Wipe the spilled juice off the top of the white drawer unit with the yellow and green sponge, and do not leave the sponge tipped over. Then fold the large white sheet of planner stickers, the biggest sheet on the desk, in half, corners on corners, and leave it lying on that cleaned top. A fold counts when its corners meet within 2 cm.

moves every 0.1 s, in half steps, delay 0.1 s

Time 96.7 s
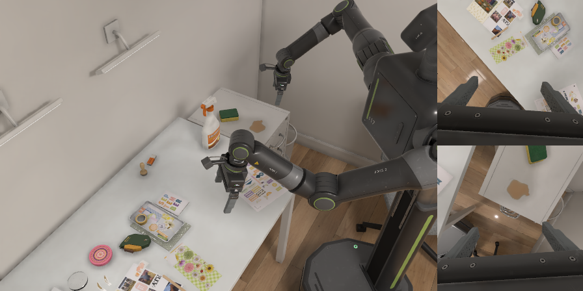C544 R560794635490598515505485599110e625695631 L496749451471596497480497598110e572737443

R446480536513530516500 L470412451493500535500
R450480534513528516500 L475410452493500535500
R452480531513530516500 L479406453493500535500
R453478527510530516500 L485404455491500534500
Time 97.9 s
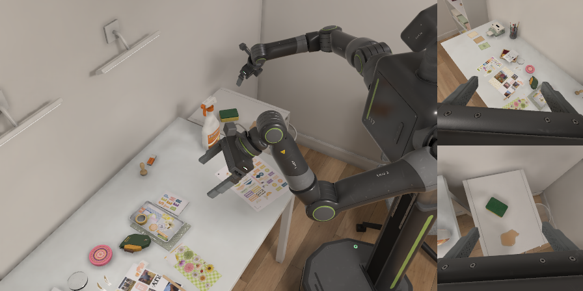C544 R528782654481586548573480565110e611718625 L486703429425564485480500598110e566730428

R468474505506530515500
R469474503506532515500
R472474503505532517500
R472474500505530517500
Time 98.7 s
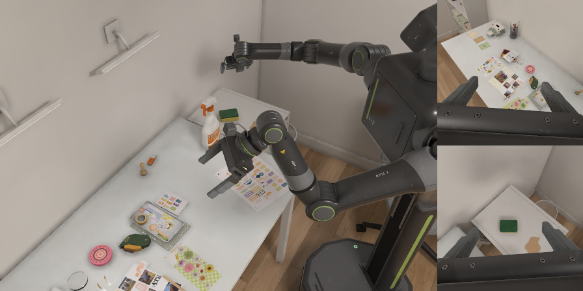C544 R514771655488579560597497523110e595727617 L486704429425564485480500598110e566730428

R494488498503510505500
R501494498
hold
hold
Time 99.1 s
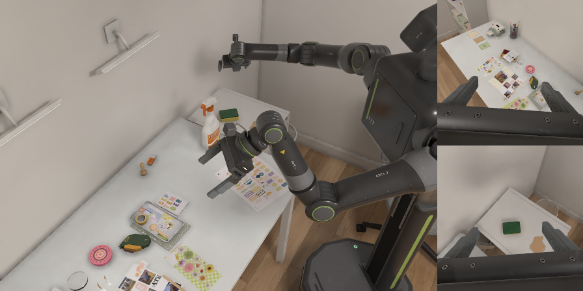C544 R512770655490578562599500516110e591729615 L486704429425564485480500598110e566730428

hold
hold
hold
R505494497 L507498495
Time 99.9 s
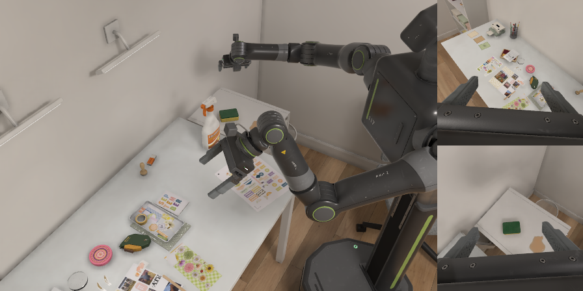C544 R512770654490578562599500516110e592729615 L487704429425564485480500598110e566730428

R503500500
R504504498e494512495 L504506498e499504502
R504512498e494520495 L504516498e499514502
R504522498e494530495 L502524497e499522502
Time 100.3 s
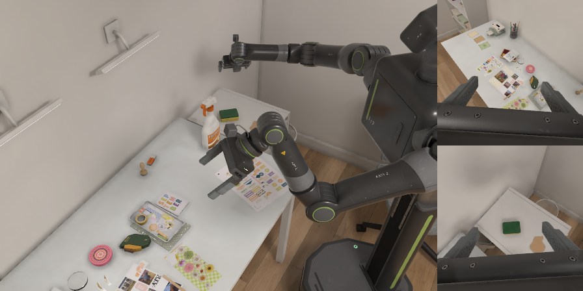C544 R512771655490578562599500516110e592729615 L487705429425564485480500598110e566730428

R504530498e492538494 L502530497e499530502
R502538497e492544494 L504538498e499536502
R501546498e493548492 L504546498e502544504
R503542500e492546494 L503544500e502542504
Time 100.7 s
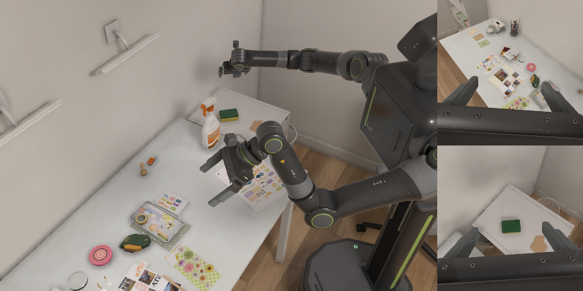C544 R512779654490578562599500516110e592736615 L486713429425564485480500598110e567738428

R504538498e494544495 L503540500e500538503
R504536498e494544495 L504538498e499536502
R504536498e494544495 L504538498e499538502
R504536498e494544495 L504538498e499538502
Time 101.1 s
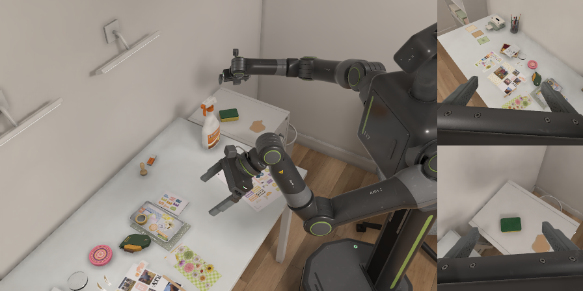C544 R512789655490578562599500516110e592746615 L486723429425564485480500598110e567747429

R503536500e492542497 L502536497e497536500
R503536500e492544494 L502538497e499536502
R502536497e492542494 L504538498e499536502
R502534497e494542495 L504536498e499536502
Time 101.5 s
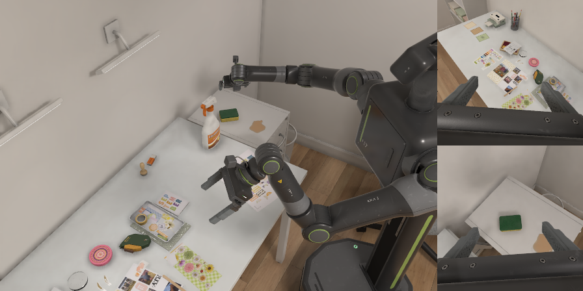C544 R512798655490578562599500516110e592755615 L486732429425564485480500598110e567756428

R504534498e492542497 L504534498e496534502
R503536500e494544495 L504538498e499538502
R503536500e494544495 L503538500e499538502
R502538497e494544495 L501540498e499538502
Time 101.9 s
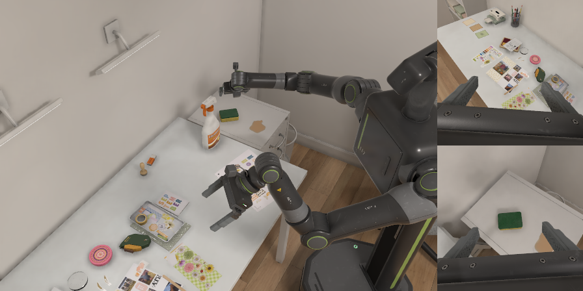C544 R512806655490578562599500516110e592763615 L487740429425564485480500598110e567765428

R502536497e494544495 L502538497e499536502
R504534498e494542495 L504536498e499536502
R503536500e494542495 L504536498e499536502
R503534500e494542495 L504536498e499534502
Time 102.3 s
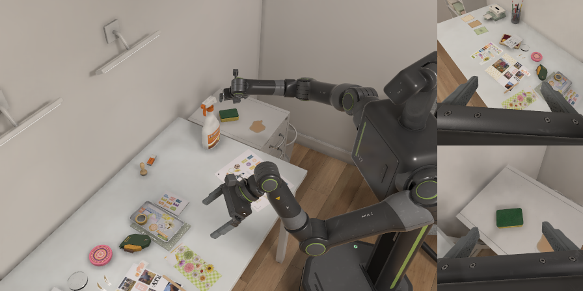C544 R512815654490578562599500516110e592772615 L486749429425564485480500598110e567774428

R501534498e494542495 L504536498e499536502
R502534497e494542495 L501536498e499536502
R504536498e495542496 L501536498e499534502
R503536500e494542495 L504536498e499536502
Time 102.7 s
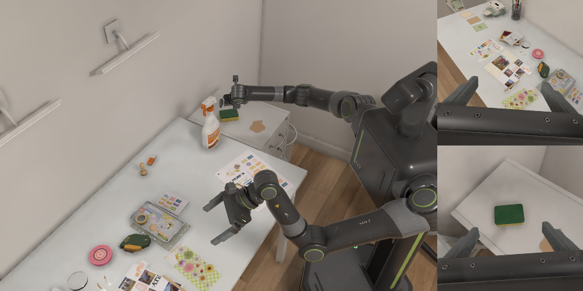C544 R512823654490578562599500516110e591781615 L486757429425564485480500598110e567782428

R503534500e494542495 L504536498e499536502
R502534497e494542495 L504536498e499536502
R502534497e495542496 L501536498e499536502
R503534500e494542498 L501534498e497534500
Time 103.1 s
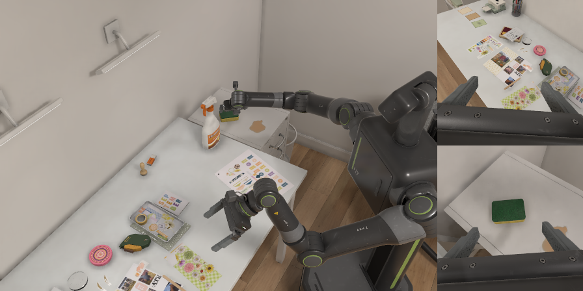C544 R512832654490578562599500516110e591789615 L487766429425564485480500598110e567790428

R503528500e496538499 L504530498e494530501
R503518500e494530498 L504522498e496524499
R503510500e494518498 L502512497e497512500
hold
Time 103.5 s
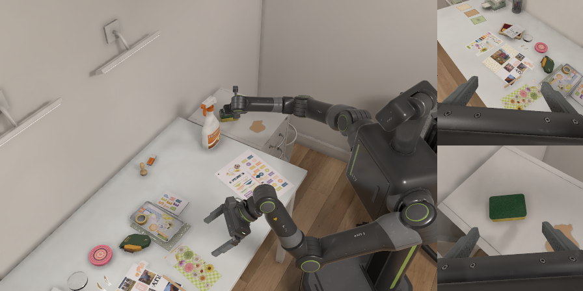C544 R512838655490578562599500516110e592796615 L486772429425564485480500598110e566798428

L504500498
R502500497
hold
hold
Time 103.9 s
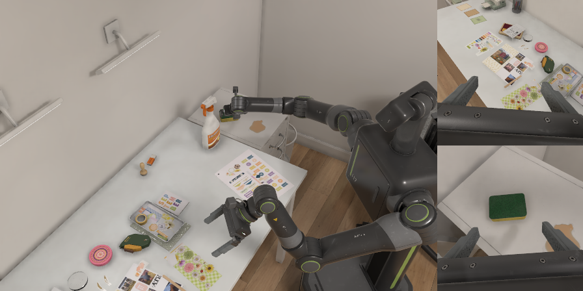C544 R512838655490578562599500516110e591797615 L487772429425564485480500598110e566798428

R500506513
R495516529
R489526545
R488532554
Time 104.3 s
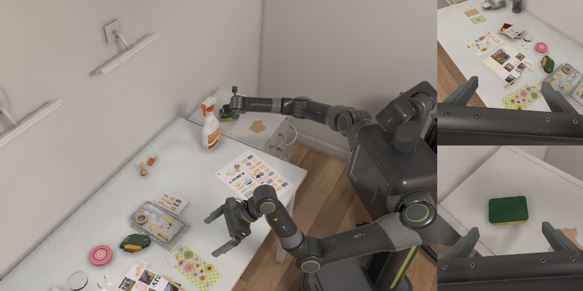C544 R511841659490578562599500516110e590798614 L487772429425564485480500598110e566798428

R489532545499498502500
R494530533
R496530525
R499532517
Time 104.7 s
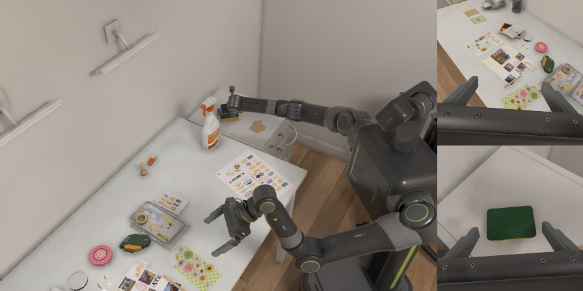C544 R508849669489578561599500517110e584799611 L487772429425564485480500598110e566798428

R501530511
R501524508
R502512504
hold
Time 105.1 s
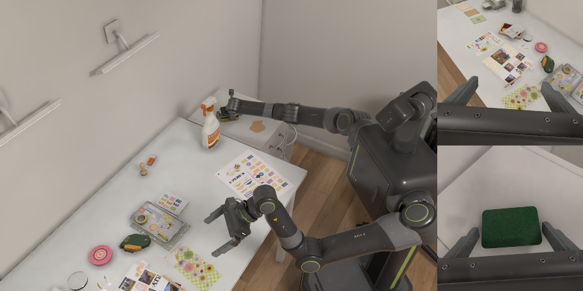C544 R508856672489578561599500517110e580800607 L487772429425564485480500598110e566798428

hold
R503496500500500500462
hold
R502496497
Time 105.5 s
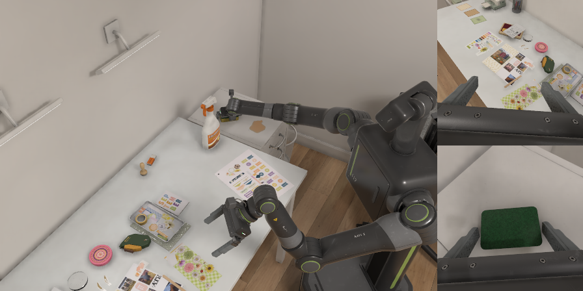C544 R508856672489578561598500517110e580800607 L487772429425564485480500598110e566798428

hold
hold
hold
hold
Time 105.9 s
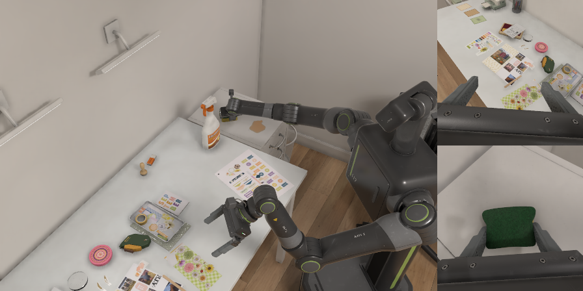C544 R508855672489578561599500517075e580800607 L487772429425564485480500598110e566798428

hold
hold
hold
R504482498502500501500
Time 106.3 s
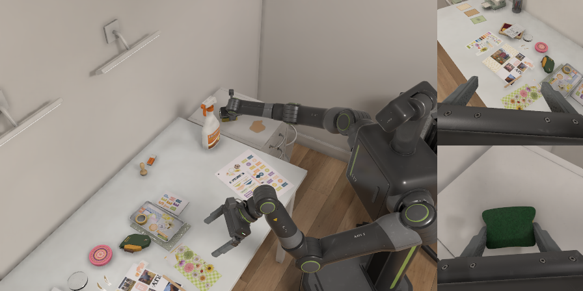C544 R508855672489578561599500517074e580800607 L487772429425564485480500598110e566798428

R511464499
R538460494
R564468487
R582482484
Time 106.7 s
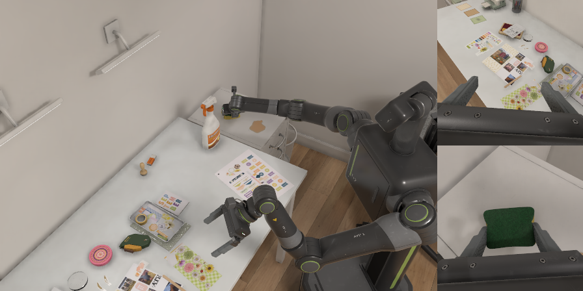C544 R513849671489578562598500517074e586799612 L486772429425564485480500598110e566798428

R591492483
R588500483501502498500
R577506484
R556516488
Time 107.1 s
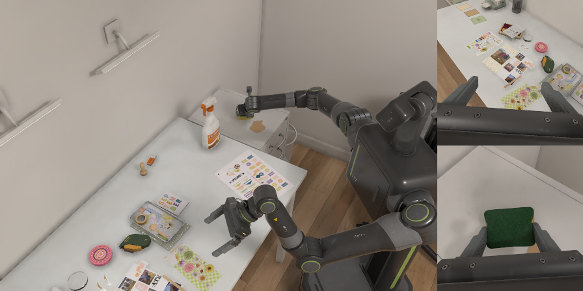C544 R531848667489577563599500517074e607792623 L487772429425564485480500598110e566798428

R536526493
R518530497
R507528498
R504514498
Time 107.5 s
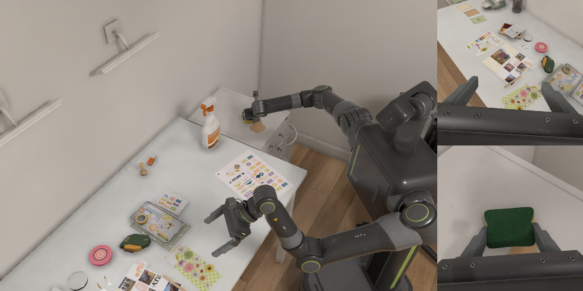C544 R537854666490577563599500517074e614791624 L487772429425564485480500598110e566798428

R504504498
hold
hold
R502500497
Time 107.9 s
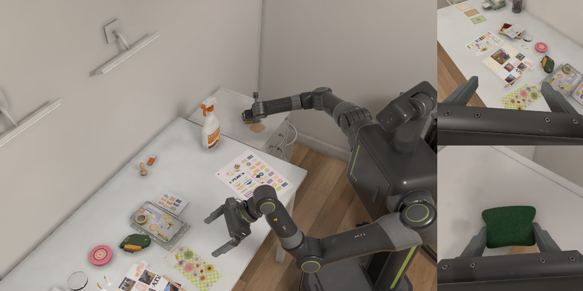C544 R537856666490577563599500517074e613793623 L487772429425564485480500598110e566798428

R505500481
R508500461
R511500448
R512500443497498500500
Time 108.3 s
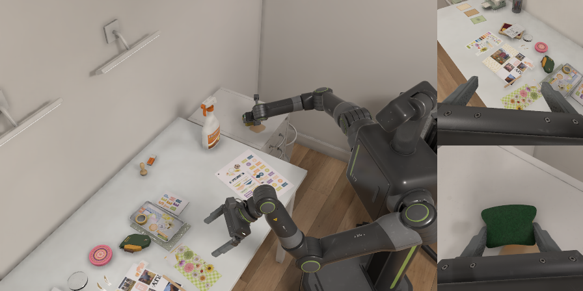C544 R538856661490577563599500517074e615793623 L487772429425564485480500598110e566798428

R513500442
R513500439
R513502439
R515500443
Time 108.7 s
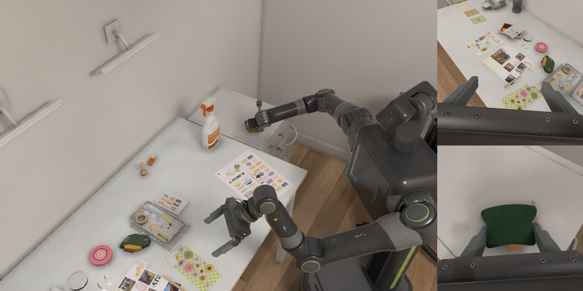C544 R541856648489578562598500518074e617795623 L487772429425564485480500598110e566798428

R526500454
R537502470
R540500501
R535500530
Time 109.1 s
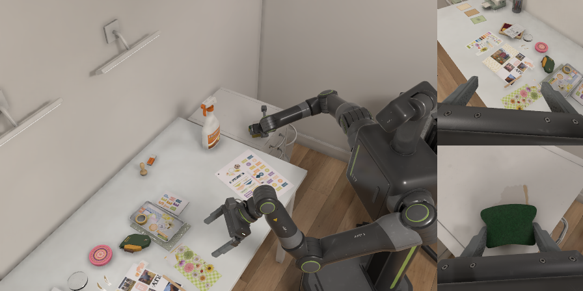C544 R546856640489578562598500518074e621797622 L487772429425564485480500598110e566798428

R518502548
R502502555
R494500559
R493500561
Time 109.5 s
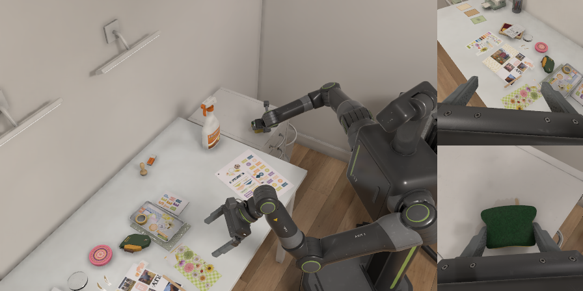C544 R549857650489578562598500518074e623789626 L487772429425564485480500598110e566798428

R494500559
R494500559
R494500552
R496500543
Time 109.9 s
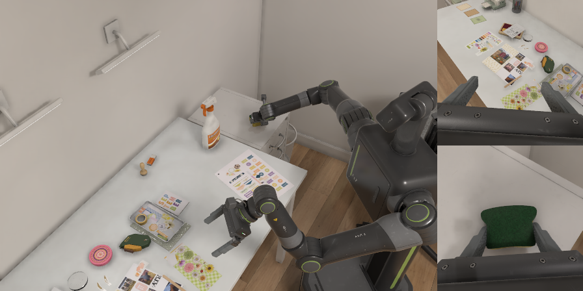C544 R547857663489578562598500517074e621786626 L487772429425564485480500598110e566798428

R497500526
hold
hold
hold
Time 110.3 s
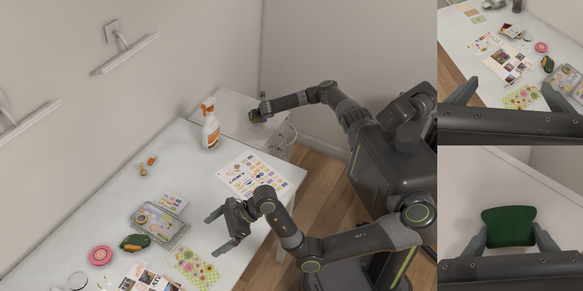C544 R546857668489578562598500517074e620786626 L487772429425564485480500598110e566798428

R500478500
R490460503
R459456506
R425462507502500501500
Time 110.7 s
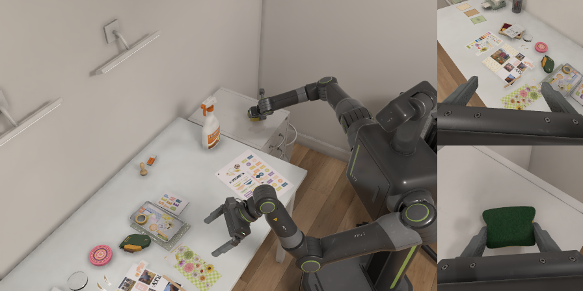C544 R544852668489578562598500517074e619782627 L487772429425564485480500598110e566798428

R407476508
R398490509
R398496509
R407500508
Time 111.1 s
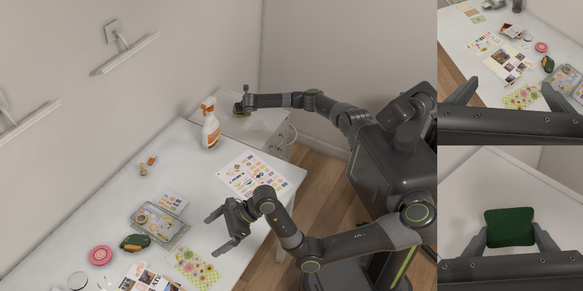C544 R523848671489578562599500517074e603793621 L486772429425564485480500598110e566798428

R429510505502500501500
R453522501
R477530500
R494530498
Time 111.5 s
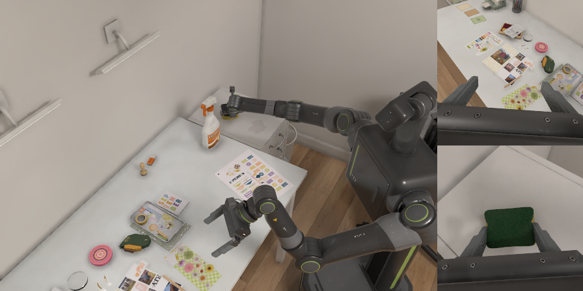C544 R508852672489578562599500517074e582799610 L486772429425564485480500598110e566798428

R501518498
hold
hold
hold
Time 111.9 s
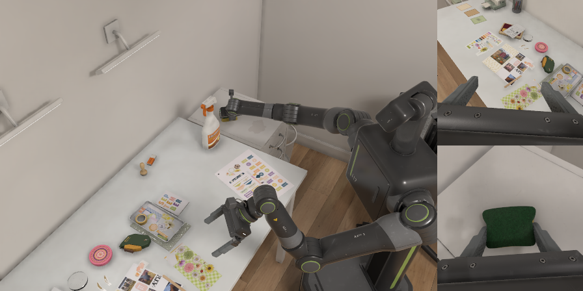C544 R508855672489578562599500517074e579800607 L487772429425564485480500598110e566798428

R504498498500500500536
hold
hold
R503496500
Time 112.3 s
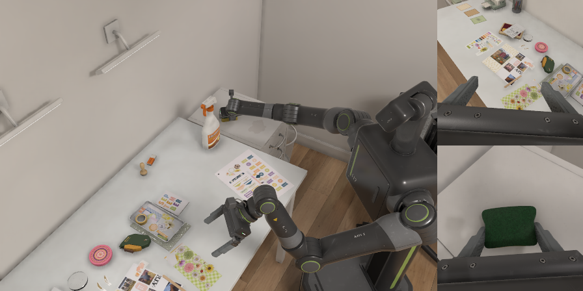C544 R508856672489578562599500517087e580800607 L487772429425564485480500598110e566798428

hold
hold
R504486495
R505470491
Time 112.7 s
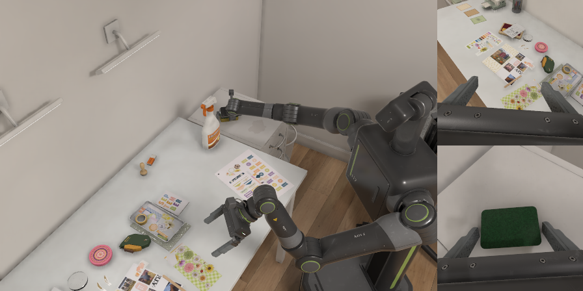C544 R508855672489578562599500517110e580800607 L486772429425564485480500598110e566798428

R503452480
R499436463
R493432448
R488440434
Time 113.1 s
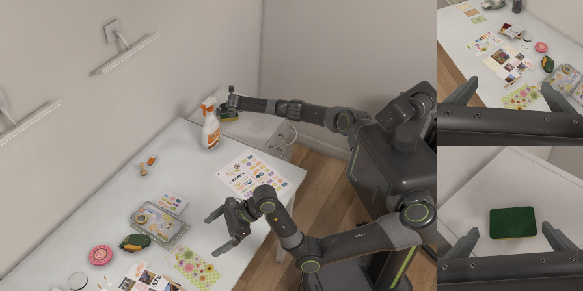C544 R507844666489577562598500517110e584798610 L487772429425564485480500598110e566798428

R487454439
R489468453
R494480472
R500490487
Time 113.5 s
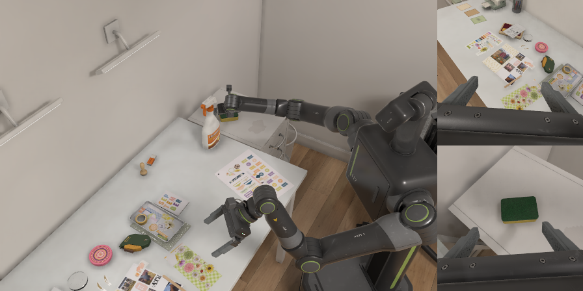C544 R504836655489578562598500517110e584798611 L486772429425564485480500598110e566798428

hold
hold
hold
R501494498 L502496497
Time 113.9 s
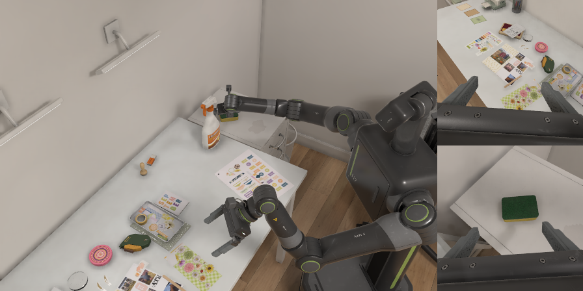C544 R504835654489578562599500517110e583798611 L487772429425564485480500598110e566798428

R501484498e494490495 L502486497e499484502
R503470500e494474495 L503472500e500470503
R503456500e495462496 L504458498e499458502
R504448498e494458498 L504450498e496452499
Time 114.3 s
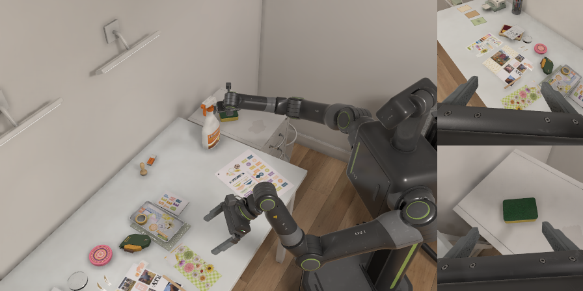C544 R504831654489578562599500517110e583795611 L486768429425564485480500598110e566795428

R504448498e494458498 L502450497e496450499
R503454500e494460495 L501454498e497454500
R503458500e494462495 L503456500e499456502
R502458497e494464495 L503458500e500458503
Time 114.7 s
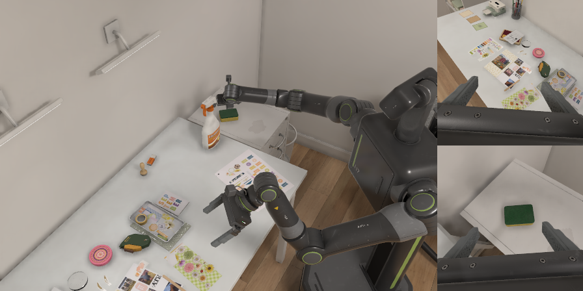C544 R504820654489578562599500517110e583785611 L486757429425564485480500598110e566785428

R502456497e494462495 L504458498e499458502
R504458498e494462495 L504460498e499458502
R503456500e494462495 L502458497e499456502
R503456500e494462495 L501458498e499458502
